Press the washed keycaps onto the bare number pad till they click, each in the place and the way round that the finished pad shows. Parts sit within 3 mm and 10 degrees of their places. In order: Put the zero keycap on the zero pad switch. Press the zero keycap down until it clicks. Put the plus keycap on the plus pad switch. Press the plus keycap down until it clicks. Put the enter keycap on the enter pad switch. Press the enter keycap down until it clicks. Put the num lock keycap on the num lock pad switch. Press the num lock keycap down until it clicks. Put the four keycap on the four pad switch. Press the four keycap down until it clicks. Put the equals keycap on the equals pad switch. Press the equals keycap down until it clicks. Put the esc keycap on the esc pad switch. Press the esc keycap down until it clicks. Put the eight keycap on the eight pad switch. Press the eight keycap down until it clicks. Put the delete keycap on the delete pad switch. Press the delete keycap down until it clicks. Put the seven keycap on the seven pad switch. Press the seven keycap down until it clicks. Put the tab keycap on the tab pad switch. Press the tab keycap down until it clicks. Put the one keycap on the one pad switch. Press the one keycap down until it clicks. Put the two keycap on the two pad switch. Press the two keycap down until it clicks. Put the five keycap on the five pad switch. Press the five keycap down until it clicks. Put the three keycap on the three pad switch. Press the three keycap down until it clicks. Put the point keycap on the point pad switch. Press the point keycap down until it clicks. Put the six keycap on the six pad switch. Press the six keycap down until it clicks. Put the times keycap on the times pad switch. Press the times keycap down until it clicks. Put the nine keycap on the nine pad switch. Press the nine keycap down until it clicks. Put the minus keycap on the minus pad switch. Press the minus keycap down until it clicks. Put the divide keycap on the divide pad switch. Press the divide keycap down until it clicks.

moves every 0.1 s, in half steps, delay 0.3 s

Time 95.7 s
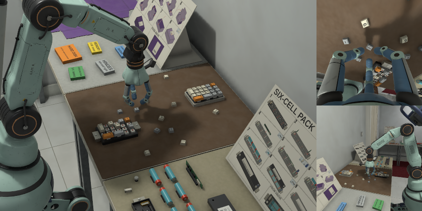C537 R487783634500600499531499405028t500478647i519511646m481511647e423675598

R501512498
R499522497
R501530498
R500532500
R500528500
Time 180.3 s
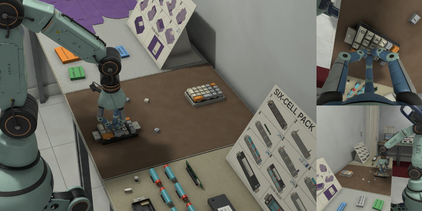C537 R469783598500600500594500533009t500487646i511506647m490506647e399670591

R500510500t500505500m504498500
R500512500t500504500i498499499m502499499
R500514500t500504497i493496496m507497496
R500514500t500505497i492496496m508496496
R498512499
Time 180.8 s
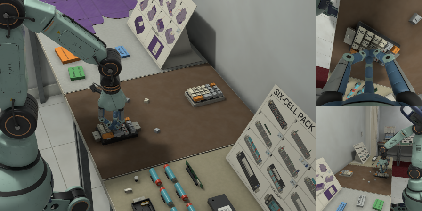C537 R470784598501600500594499533000t500492648i507503648m493503648e399670591

hold
Rt500514493i482491489m518491489
R498510499t500522486i472485478m528485478
R498500499t500526482i467482471m532483472
R503486499i468483473m531483473
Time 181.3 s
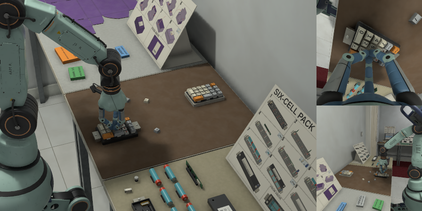C537 R470784599501600500594499533000t500492647i506502647m493502647e400670591

R521476503500508500500t500516489i478488482m522489482
R548476508500520500500t500499497i498499495m502500495
R585488512500532500500t500486500i512508499m488508499
R611498517500542500500t500486501i514509501m487509501
R620506518500546500500i512508502
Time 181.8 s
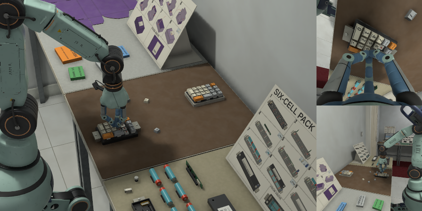C537 R473781599501600500596500529000t500493646i505502647m495502646e400670591

R611510517501542498500
R585514512501532498500
R553514508501522498500
R525508504m499500500
hold
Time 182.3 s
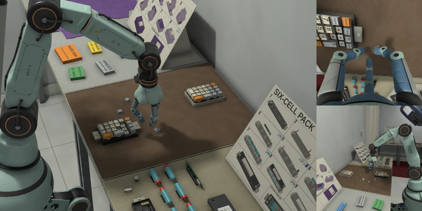C537 R502782604499600500600501492027t500478647i518511647m482511647e425675595

hold
hold
R501510498
R501522498
R500530500
